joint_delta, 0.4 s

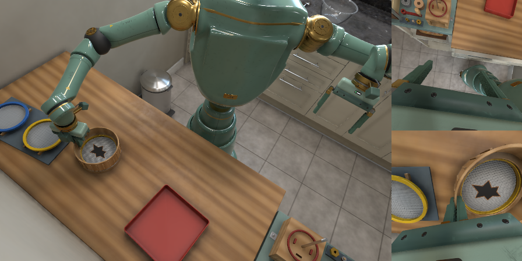R joints 34 69 -33 74 -138 100 154, 417 -569 61, 1 0 -100, 14 99 1, 3. L joints 68 76 -35 135 -122 114 -15, 364 292 323, 34 -21 -91, -55 -83 -1, 110. Torso joints 386. Base. Camera 850 -188 891, -55 6 -83, -7 99 12

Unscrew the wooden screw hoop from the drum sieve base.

R550458458434487490363497 L512487493496489516498500 T499 B500500500
